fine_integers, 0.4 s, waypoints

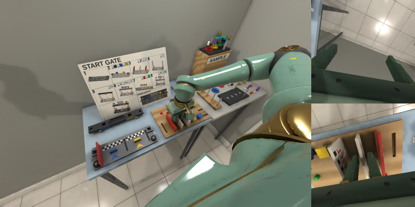R 360 -330 47, 0 0 -100, 17 99 0, 20. L 474 338 250, 0 0 -100, 0 100 0, 110. Base. Camera 156 -46 529, 54 -39 -74, -58 -81 0
36020,-32972,4697,2667,31259,-27,1980,47435,33760,24955,1,-31406,-5,11000,0,0,0

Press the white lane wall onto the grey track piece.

35998,-33052,4072,2635,31318,-68,1980,47457,33700,24906,12,-31407,-4,11000,32,2,-2
